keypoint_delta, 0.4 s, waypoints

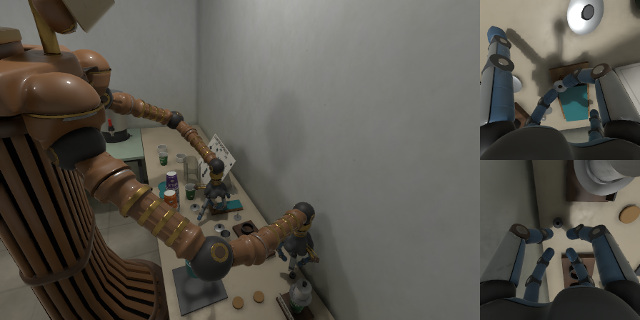R 316 846 628, 7 100 0, -93 6 35, 44, tips 0 -32 179, 31 0 178, 0 31 178, -31 0 178. L -60 905 998, 1 100 0, -80 1 61, 21, tips 0 20 162, 126 0 173, 0 -20 162, -126 0 172. Base. Camera 948, 5 50 87, 100 -10 0

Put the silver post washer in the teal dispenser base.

R500500500504499498495500501t500500500i500500500m500500500r500500500 L505419437512500492486500507t500498498i506500495m500503499r504500502 B500500500
